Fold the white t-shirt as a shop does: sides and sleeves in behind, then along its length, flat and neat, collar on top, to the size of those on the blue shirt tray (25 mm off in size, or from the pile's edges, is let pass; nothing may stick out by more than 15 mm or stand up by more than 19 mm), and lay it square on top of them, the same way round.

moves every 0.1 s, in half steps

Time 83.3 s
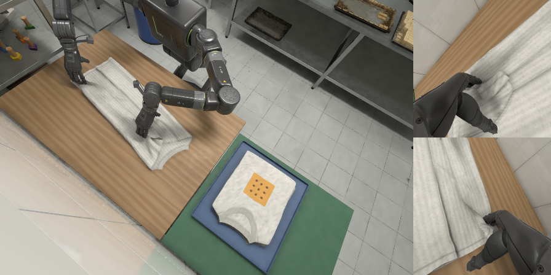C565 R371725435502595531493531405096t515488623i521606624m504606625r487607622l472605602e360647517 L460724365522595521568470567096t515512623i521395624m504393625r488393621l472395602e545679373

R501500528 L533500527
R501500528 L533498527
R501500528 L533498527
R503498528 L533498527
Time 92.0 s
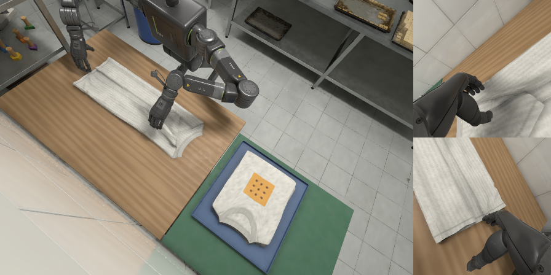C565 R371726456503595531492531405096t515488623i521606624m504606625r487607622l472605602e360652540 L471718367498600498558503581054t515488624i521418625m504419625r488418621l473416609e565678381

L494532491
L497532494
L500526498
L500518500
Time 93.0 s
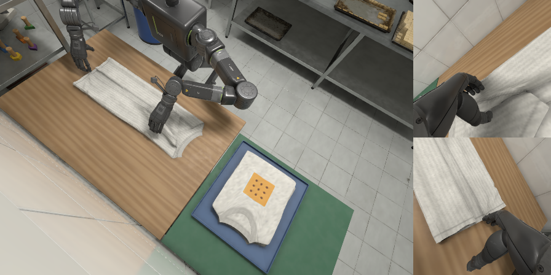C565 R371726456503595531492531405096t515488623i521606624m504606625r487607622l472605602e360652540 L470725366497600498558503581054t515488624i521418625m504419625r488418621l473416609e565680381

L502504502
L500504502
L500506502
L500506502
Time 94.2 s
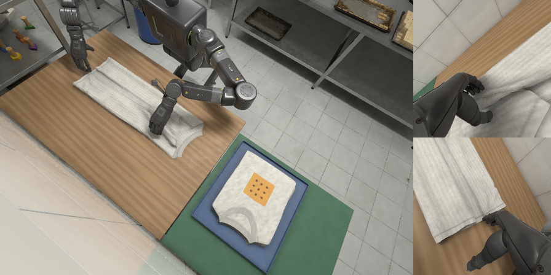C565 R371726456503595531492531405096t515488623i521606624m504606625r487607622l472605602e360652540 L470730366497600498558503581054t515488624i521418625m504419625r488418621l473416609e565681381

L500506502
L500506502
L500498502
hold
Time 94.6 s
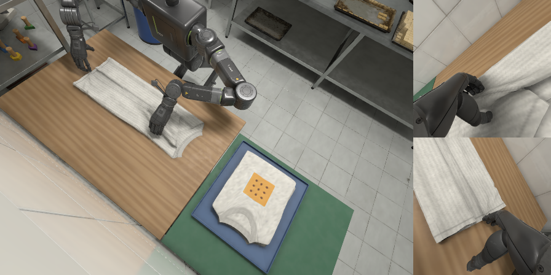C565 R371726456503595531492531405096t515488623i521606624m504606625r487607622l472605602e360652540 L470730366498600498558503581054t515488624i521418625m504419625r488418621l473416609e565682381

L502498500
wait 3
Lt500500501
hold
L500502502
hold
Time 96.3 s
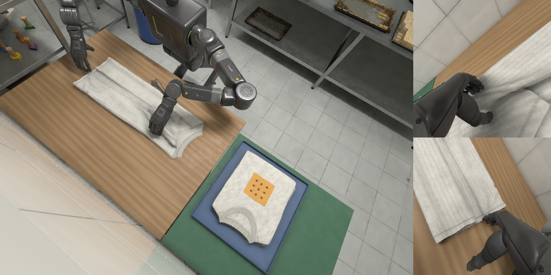C565 R371726456503595531492531405096t515488623i521606624m504606625r487607622l472605602e360652540 L470730366498600498558503581058t515489624i521416626m504416625r488415622l473412609e565682381

L497502494t501524498i500484500m500483500r500486500l500488495
L497502496t501525494m500485500r500488500l499487494
L497500496t501518493i500493498
L497500496t501510495i500496499m500495500r500494500
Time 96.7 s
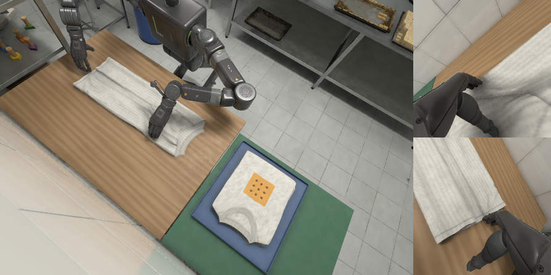C565 R371726456503595531492531405096t515488623i521606624m504606625r487607622l472605602e360652540 L469731364498600498558503582096t516517621i521398625m504396625r488397622l472398603e564682381

L497500494t501502499m500497500
L495500495t501493504
L495502495t500490505
L497502494t498491504m501498500
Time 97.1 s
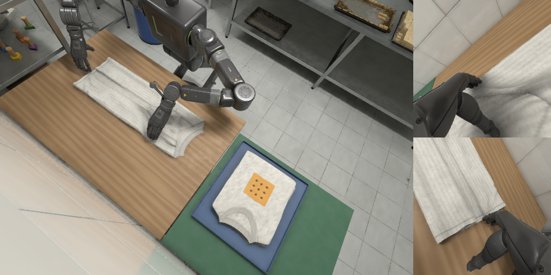C565 R371726456503595531492531405096t515488623i521606624m504606625r487607622l472605602e360652540 L468731363497600498558503581096t517518621i521394624m504393625r488393622l472396602e563682380

L497502494t497492503
L497502494t497492503
L497502494
L497502494t499493502
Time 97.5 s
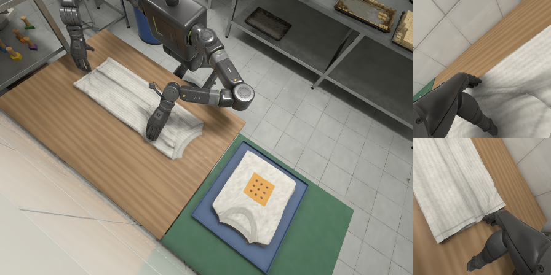C565 R371726456503595531492531405096t515488623i521606624m504606625r487607622l472605602e360652540 L467731362498600498558503581096t514515622i521394624m505392625r488393622l472396602e562682380

L497502494t500493502m500500499
L497502492t500493502
L497502492
L497502494498500500500t501493502m499500500
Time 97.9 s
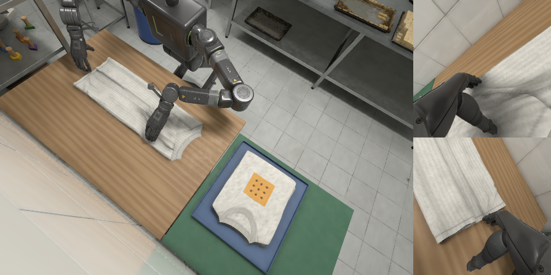C565 R371726456503595531492531405096t515488623i521606624m504606625r487607622l472605602e360652540 L466731361498600498558503582096t514513623i521394624m505393625r488393622l472396602e561683380

Lm499501501
hold
L502502500
hold
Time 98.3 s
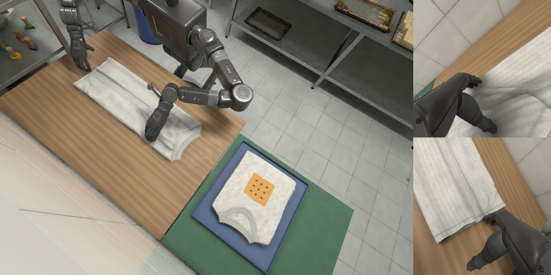C565 R371726456503595531492531405096t515488623i521606624m504606625r487607622l472605602e360652540 L466731361498600498558503581096t514512623i521394624m504393625r488393622l472396602e561683379

Lt502494502
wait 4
Lt502495501
hold
Lm500501500
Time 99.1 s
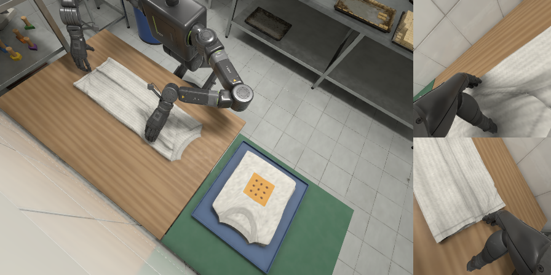C565 R371726456503595531492531405096t515488623i521606624m504606625r487607622l472605602e360652540 L466731361498600498558503581096t515511623i521394624m504393625r488393622l472396602e561683379

Lt502496501
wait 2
Lt502495501
hold
Lt502494501
Lt501496501
Lt501498500
hold
L500498500500500500500t500492503i500506502m500502500r500502500l500502501
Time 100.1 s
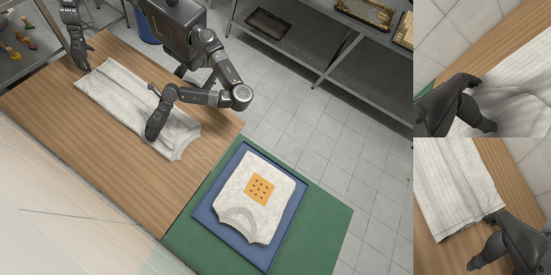C565 R371726456503595531492531405096t515488623i521606624m504606625r487607622l472605602e360652540 L466731360498600498558503581096t516510623i521394624m504394625r488393622l472396602e561683379

L500496502t499487502i500512501m500508500r500508500l500506503
L502494502t499483501i500515501m500512500r500512500l501509505
L502488502t500489500i500511500m500512500r500511500l500511505
L502480500t500491500i500503500m500512500r500511500l500505502
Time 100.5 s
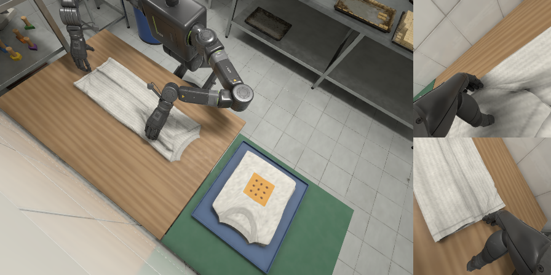C565 R371726456503595531492531405096t515488623i521606624m504606625r487607622l472605602e360652540 L466729361498600498558503581072t515496625i521410626m504407625r488406622l472408608e561682379

L500472502t500496500i500504500m500505500r500504500l500503501
L500470502t500497500m500505500r500504500l500503501
L500472502m500503500r500504500
L502474502t500496500m500502500r500507500l500505500
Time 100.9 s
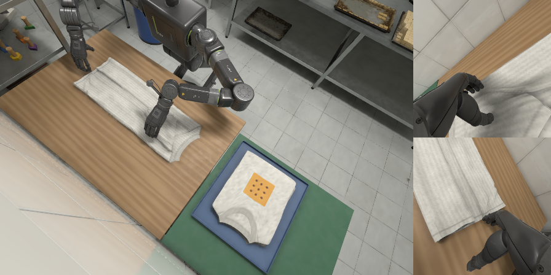C565 R371726456503595531492531405096t515488623i521606624m504606625r487607622l472605602e360652540 L466724360498600498558503581064t515492625i521413626m504413625r488412622l472412609e561681379

L502476502t501484499i500507500m500504500
L506476497t500499500i500501500m500501500r499500500l500499500
L511478492498500500500t500505500r500498500l500498500
L516478487l500498500
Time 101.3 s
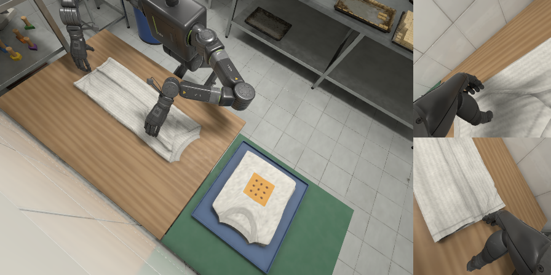C565 R371726456503595531492531405096t515488623i521606624m504606625r487607622l472605602e360652540 L467721360498600498558503581057t515488625i521415626m504415625r487414622l472412609e562680380

L523478480t500504500
L528480475
L531480470
L535482467
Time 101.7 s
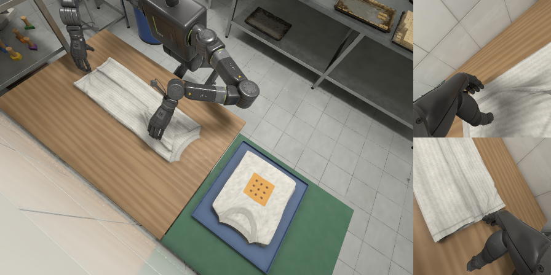C565 R371726456503595531492531405096t515488623i521606624m504606625r487607622l472605602e360652540 L472717354498600497558504581062t515492625i521414626m504415625r488414622l472412609e566679382

L536482465
L539486467
L532488472
L525492479
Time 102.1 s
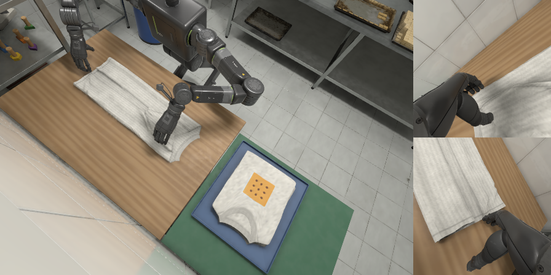C565 R372726456503595531492531405096t515488623i521606624m504606625r487607622l472605602e360652540 L479715348498600497558504581062t515492625i521414626m504415625r488414622l472412609e571678385

L514494489
L506496497
hold
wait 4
L498498502
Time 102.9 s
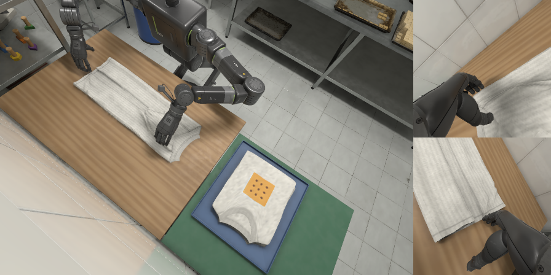C565 R372726456503595531492531405096t515488623i521606624m504606625r487607622l472605602e360652540 L480714347498600497558504581062t515492625i521414626m504415625r488414622l472412609e572677386

hold
hold
hold
R502488500
R504478497
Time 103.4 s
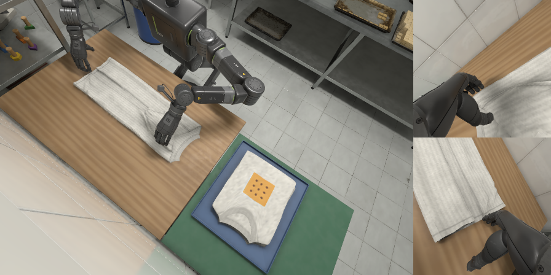C565 R372725456503595531492531405096t515488623i521606624m504606625r487607622l472605602e360652540 L480714347498600497558504581062t515492625i521414626m504415625r488414622l472412609e572678386

R504470497
R504470497
R504470497
R504472497
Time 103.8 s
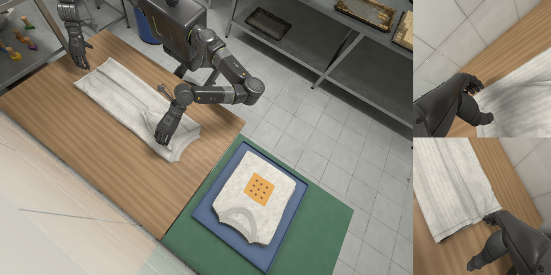C565 R372720455503595531492531405096t515488623i521606624m504606625r487607622l472605602e361650539 L480714347498600497558504581062t515492625i521414626m504415625r488414622l472412609e572678386

R504482499
R502490500
hold
hold
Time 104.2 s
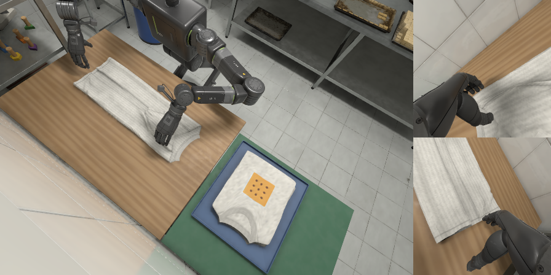C565 R372718455503595531492531405096t515488623i521606624m504606625r487607622l472605602e361649539 L480714347498600497558504581062t515492625i521414626m504415625r488414622l472412609e572678386

hold
R505498491498502500500t500510501i500495501m500494500r500494500l500496502 L504496499t500499500r500502500l500502500
R511498480496506501500t500516501i500489501m500489500r500489500l500492504 L507496495498502500500t500493500i500503500m500502500
R520496464492512503500t500515501i500488501m500488500r500488500l500492504 L510498490498506500500t500498500i500501500
R526496453491516504500t500511500i500488500m500488500r500488500 L514500485498508500500t500496500i500502500
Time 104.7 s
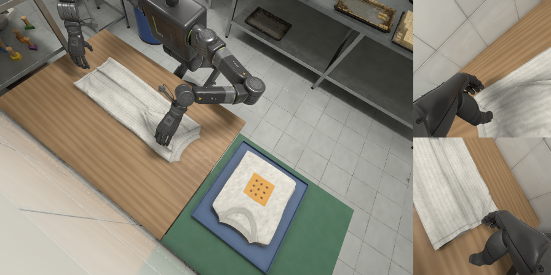C565 R374717451503596528488529405079t515502624i521595626m504596625r487597622l472598606e361647536 L481714346498600496560504580056t515488625i521416626m504416625r488416622l472414609e573677387

R530494442487518504500i500490500m500489500r500490500l500494503 L517502483500508500500t500502500
R532496440485520505500t500507500i500498500m500499500r500495500l500494503e504478444 L519502482500510502500
R532496440485522507500t500501500i500499500m500499500l500493502e506478442 L517502483500510502500
R533496443485522505500i500498500m500498500r500498500l500498501e508480442 L518504485498510500500
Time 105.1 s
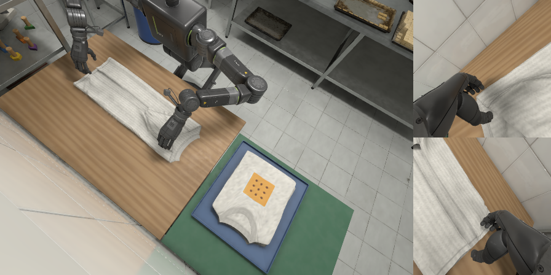C565 R380717439503598520475520405064t515510624i521588626m504590625r487588622l472589609e362642525 L484715342497600497564505576057t515489625i521417626m504416625r488416622l472414609e575677389

R529494446485522505500i500497500e510480443 L514506485498510500500
R528496452485522505500l500502499 L514506487498512500500
R527498457485522505500l500501499 L512506490500512500500
R526498463485522505500 L510506490500510500500
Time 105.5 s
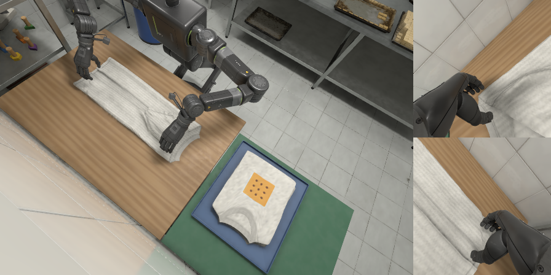C565 R386717428502600509461509408063t515508624i521585626m504586625r487586622l473587610e364639514 L487717339497600496570505571057t515489625i521417626m504416625r488416622l472414609e577677390

R523496468485522505500l500502499e505502459 L507508493500510500500
R520496474485522507500l499503499e497518462 L505508495498510502500
R519498480485522505500 L504510497498510502500
R518500485487522504500l499503499 L504510499498510500500
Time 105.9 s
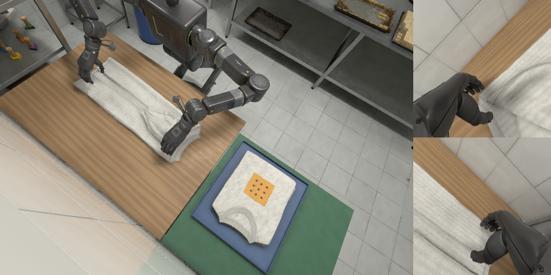C565 R390716422498600500447499415063t515508624i521585626m504586625r487586622l473586610e365640507 L488719337496600496575506566057t515489625i521417626m504416625r488416622l472414609e578677391

R518504489491514504500 L502512502500508500500
R515510491 L500512502
R513522494498502500500e498518476 L498516502
R509532496e490536477 L498518502
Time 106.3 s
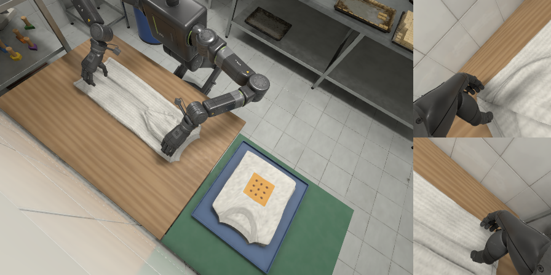C565 R393719419496600495442494419063t515508624i521585626m504586625r487586622l473585610e366641501 L488722337495600496577506563057t515489625i521417626m504416625r488416622l472414609e578678391

R508536497e488544478 L499520504
R508534499e485546484 L500518502
R504528499 L500514502
R502520502 L500510502
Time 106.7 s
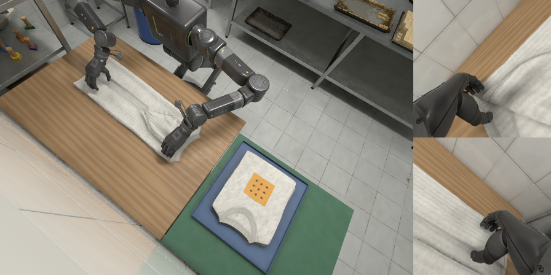C565 R394725418497600495442494419063t515508624i521585626m504586625r487586622l473585610e363649498 L488726337496600496577506563057t515489625i521417626m504416625r488416622l472414609e578678391

hold
hold
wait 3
R500500502 L500498502
R500502502 L500500502
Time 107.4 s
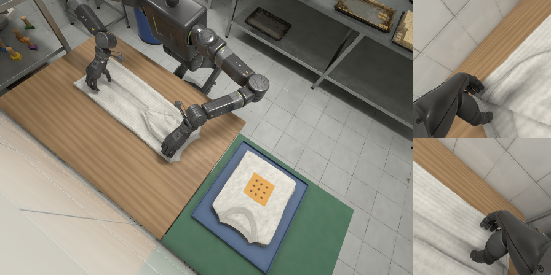C565 R394727418497600495442494419063t515508624i521585626m504586625r487586622l473585610e363650497 L488727337495600496577506563057t515489625i521417626m504416625r488416622l472414609e578678391

R500506502 L500504502
R498506502e496512499 L500506502
R498506502 L500506502
R498504502 L500504502
